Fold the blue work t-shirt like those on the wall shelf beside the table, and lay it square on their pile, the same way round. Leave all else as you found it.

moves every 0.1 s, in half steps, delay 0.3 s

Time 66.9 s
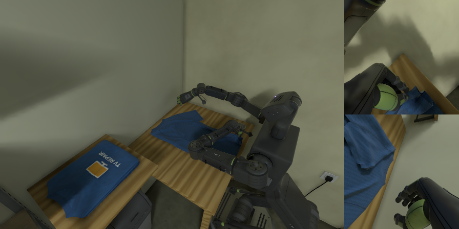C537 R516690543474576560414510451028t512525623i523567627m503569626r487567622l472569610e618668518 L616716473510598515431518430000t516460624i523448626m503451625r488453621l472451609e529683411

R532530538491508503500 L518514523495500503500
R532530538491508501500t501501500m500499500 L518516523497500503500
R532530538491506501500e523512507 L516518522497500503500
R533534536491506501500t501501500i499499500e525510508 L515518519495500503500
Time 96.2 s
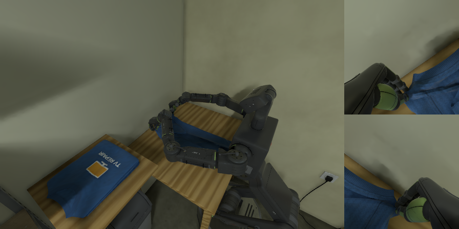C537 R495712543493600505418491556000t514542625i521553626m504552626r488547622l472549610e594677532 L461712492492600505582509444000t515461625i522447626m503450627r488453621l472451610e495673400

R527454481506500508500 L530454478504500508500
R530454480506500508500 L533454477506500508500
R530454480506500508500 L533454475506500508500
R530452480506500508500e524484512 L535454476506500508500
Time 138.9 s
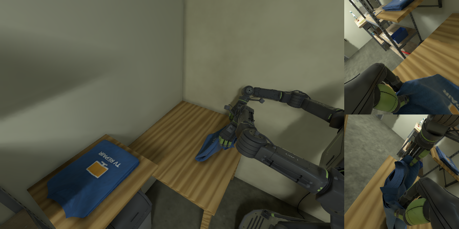C537 R601679465494600494436491423001t515536626i521552626m504553626r488548622l472549609e689639470 L565679423492599511578499562002t514464625i522448626m504448626r487453622l472451610e571616362

R495444488490516505500 L472446514500516513500
R495446488489518507500 L474446515500518513500
R496446486489520507500 L474446515501520511500
R497444484489520507500 L472446516501520511500
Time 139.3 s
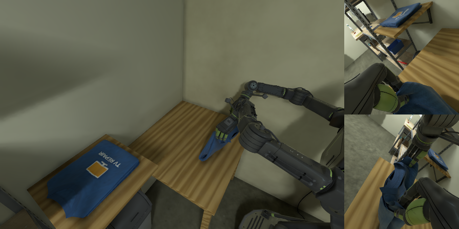C537 R600668464492599491428488432001t514536626i521552626m504553626r488547622l472549609e691635471 L559668426486599510585506553002t515464625i522448626m504448626r487453622l472451610e572609361

R493444483491520508500 L471444518503520511500
R493444483491520508500e516478503 L471446518503522511500
R494446481491520508500e514480502 L473446519503522511500
R494446481491522508500e514484502 L473446519503522511500
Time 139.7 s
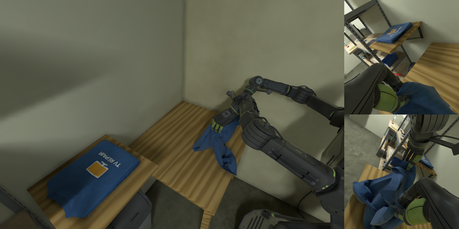C537 R599657461485598484420479444001t514536625i521552626m504553626r488547622l472549609e695633472 L553657431480597513591514540002t515464625i522448626m504448626r487453622l472451610e573604360

R492446480491522510500 L473444519505524512500
R490444478493522510500 L475446519505524512500
R488446477493522510500 L476448522505524512500
R488446477493522510500 L474448521505522510500
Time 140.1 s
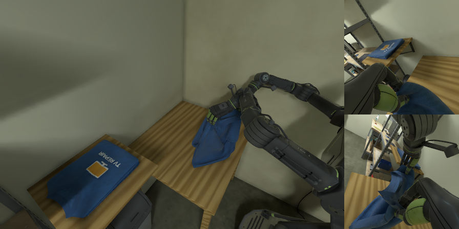C537 R597645458477595481413471459001t514536625i521552626m504553626r488547622l472549609e699629473 L547645436474595518595521525002t515464625i522448626m504448626r487453622l472451610e573599357

R488448477494522511500 L477446520505522510500
R487448477494522511500 L479448520507522511500
R484448478494522511500 L479448519507522511500
R484450478495522509500e495468496 L477448518508522509500
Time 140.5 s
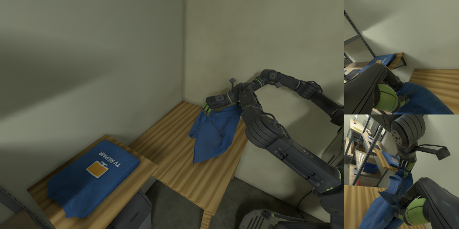C537 R594634454466592480411462476001t514536625i521552626m504554626r488547622l472549609e701625473 L541634442470592525595529508002t516464625i522448626m504448626r487453622l472451610e573596354

R482450477495520509500e493466496 L479450519508522509500
R482450477496520511500 L482452517508522509500
R481452479496520511500 L482452515508520509500
R481454479497518510500 L482454515508518507500
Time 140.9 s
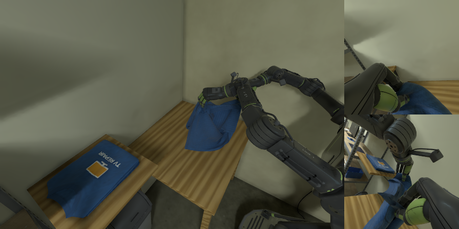C537 R590623450456588484411455493001t514536625i521552626m504554626r488547622l472549609e701619472 L536622447468588534593536494001t516464625i522448626m504448626r487453622l472451610e572594351

R481454479499516510500 L484454516508518507500e503496499
R481456481499516510500 L485456514508518507500
R480458483499516510500 L486456512508516507500
R482458484499516510500 L486458512508514507500
